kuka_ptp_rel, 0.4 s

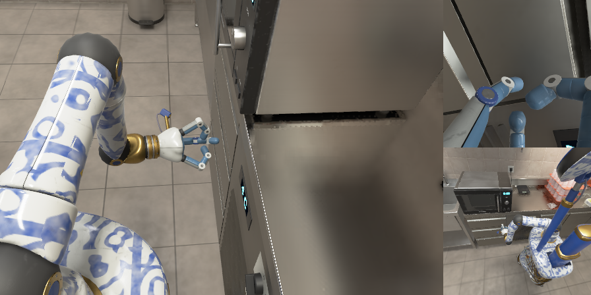R joints -78 76 5 98 -110 85 -138, 354 451 245, 98 17 -13, 22 -75 63, 10, tips 0 0 147, 17 10 109, -16 9 109. Torso joints 420. Camera 249 -152 965, 13 62 -77, 99 -12 8

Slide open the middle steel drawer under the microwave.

PTP_REL {A1 0.14, A2 0.81, A3 0.13, A4 -0.64, A5 -0.21, A6 0.17, A7 0.11}
SET_torso({t1 -36.8})
